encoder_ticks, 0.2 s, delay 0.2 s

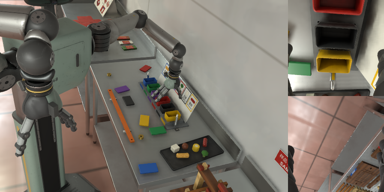R joints -15 147 35 101 -84 55 40, 455 -310 549, 0 0 -100, 0 100 0, 126, tips 0 -75 145, 23 74 147, 0 74 147, -23 74 147. L joints 86 102 -106 101 -70 -3 -33, 290 616 119, 0 0 -100, 51 86 0, 126, tips 0 75 145, 23 -102 129, 0 -74 147, -23 -99 133. Torso joints 817. Base. Camera 961 -611 1101, -47 67 -58, 77 63 11
1882,3720,2446,3193,1090,2670,2501,126,0,-75,145,23,74,147,0,74,147,-23,74,147,3026,3213,843,3194,1250,2014,1672,126,0,75,145,23,-102,129,0,-74,147,-23,-99,133,817,0,0,2048

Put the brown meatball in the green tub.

1881,3721,2446,3191,1090,2670,2500,126,0,-75,145,23,74,147,0,74,147,-23,74,147,3027,3121,865,3200,1226,2016,1858,107,0,62,145,23,-103,129,0,-60,146,-23,-102,129,817,0,0,2048
